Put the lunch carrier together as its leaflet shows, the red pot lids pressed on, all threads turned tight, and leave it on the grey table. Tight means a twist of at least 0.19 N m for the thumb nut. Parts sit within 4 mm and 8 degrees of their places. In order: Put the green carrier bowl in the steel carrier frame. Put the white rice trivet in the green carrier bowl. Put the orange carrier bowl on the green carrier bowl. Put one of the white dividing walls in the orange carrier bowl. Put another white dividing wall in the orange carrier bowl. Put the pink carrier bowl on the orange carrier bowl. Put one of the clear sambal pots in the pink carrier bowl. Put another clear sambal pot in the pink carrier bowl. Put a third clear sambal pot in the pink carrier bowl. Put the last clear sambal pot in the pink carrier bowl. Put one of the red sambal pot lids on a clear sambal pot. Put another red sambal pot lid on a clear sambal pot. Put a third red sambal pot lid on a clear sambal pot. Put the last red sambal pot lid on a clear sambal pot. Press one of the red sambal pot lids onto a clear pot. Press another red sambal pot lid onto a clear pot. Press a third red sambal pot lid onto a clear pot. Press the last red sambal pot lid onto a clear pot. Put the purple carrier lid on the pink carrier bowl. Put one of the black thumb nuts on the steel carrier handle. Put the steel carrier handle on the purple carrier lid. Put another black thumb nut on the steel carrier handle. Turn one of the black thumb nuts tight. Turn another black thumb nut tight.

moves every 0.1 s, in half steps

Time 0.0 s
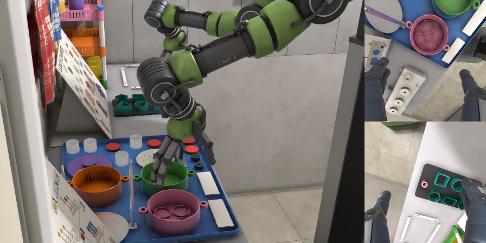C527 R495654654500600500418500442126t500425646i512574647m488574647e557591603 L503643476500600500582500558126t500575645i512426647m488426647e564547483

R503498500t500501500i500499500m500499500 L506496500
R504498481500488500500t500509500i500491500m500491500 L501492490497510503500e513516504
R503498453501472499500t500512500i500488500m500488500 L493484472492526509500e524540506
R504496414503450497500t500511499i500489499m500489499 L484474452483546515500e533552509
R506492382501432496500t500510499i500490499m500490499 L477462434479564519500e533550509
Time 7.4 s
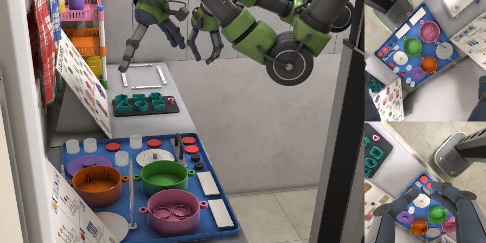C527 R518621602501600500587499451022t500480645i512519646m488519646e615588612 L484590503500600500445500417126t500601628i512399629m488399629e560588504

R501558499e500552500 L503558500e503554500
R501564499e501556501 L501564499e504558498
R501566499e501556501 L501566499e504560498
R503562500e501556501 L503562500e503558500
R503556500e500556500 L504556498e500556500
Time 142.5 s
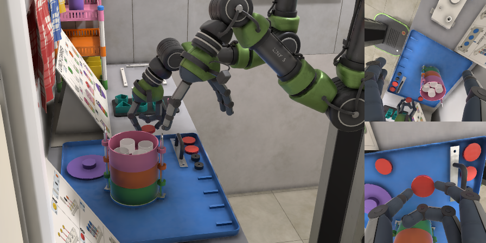C527 R477665570502600501599498515016t500468647i512525647m488478598e573610602 L509614483500600500416500446126t500579643i512422644m488421644e593610495

R475400366499478499500
R473406362500478500500
R473414359500476500500
R473430362500476500500
R473450368499478499500
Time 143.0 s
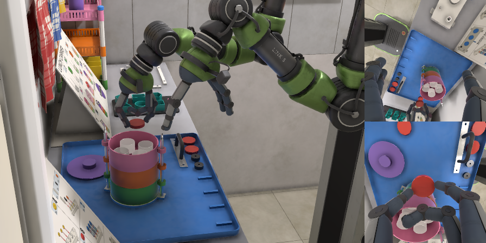C527 R471646540502600502595498532016t500469647i512525647m488478598e558607591 L509614483500600500416500446126t500579643i512422644m488421644e593610495

R478480386499482499500
R483504410499486499500
R490524441499490501500
R495530468
R500526486
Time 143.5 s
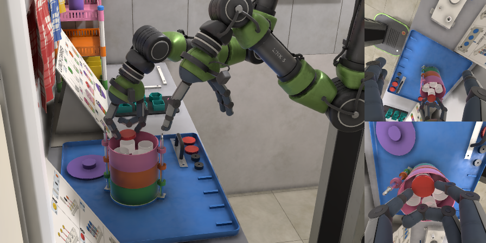C527 R467646523502600502591497541016t500469647i512525647m488478598e550603582 L509614483500600500416500446126t500579643i512422644m488421644e593610495

hold
hold
hold
hold
hold
R502500504
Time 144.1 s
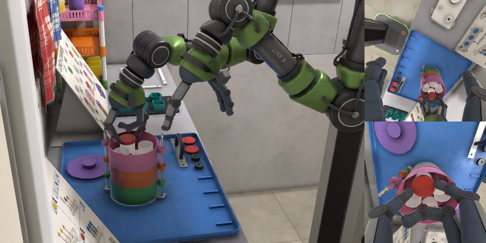C527 R467648522502600501591498541016t500469647i512525647m488478598e550603582 L509614483500600500416500446126t500579643i512422644m488421644e593610495

R502502504499500499500
R502506504
R500510503
R501510501
R501510501
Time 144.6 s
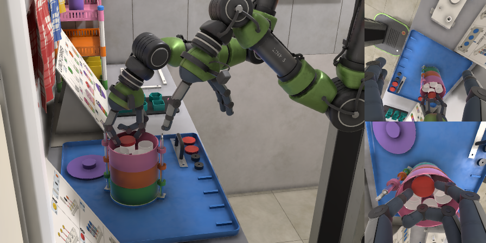C527 R467649523503600501591497541016t500469647i512525647m488478598e550603582 L509614483500600500416500446126t500579643i512422644m488421644e593610495

hold
hold
hold
Rt500496500i500503500
hold
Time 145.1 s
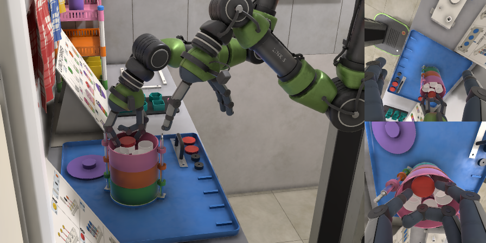C527 R467650523503600501591497541018t500467647i512526647m488478598e550603582 L509614483500600500416500446126t500579643i512422644m488421644e593610495

R501500501t500496500
Rt500497500i500503500
Rt500499499
Ri500501499
hold
Rt500501499
hold
Rt500501499
Rt500501500
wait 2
R501486501
